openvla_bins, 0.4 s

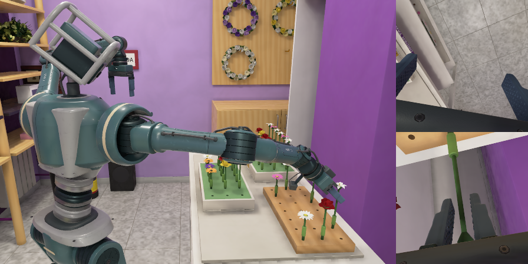R 474 220 991, 71 68 20, -3 -25 97, 22. L -337 -175 1300, 0 96 26, -83 -14 54, 110. Base. Camera 639, 0 -96 -26

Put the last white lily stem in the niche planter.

128 128 128 128 128 128 0 128 128 128 128 128 128 255 128 128 128
